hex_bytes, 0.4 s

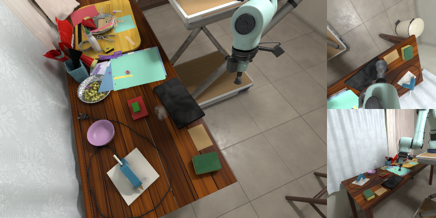R 221 466 334, 8 95 -31, 13 -31 -94, 40. Camera 675, -6 89 46, 100 7 0

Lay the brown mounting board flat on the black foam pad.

52B912B4A7B07B7875000
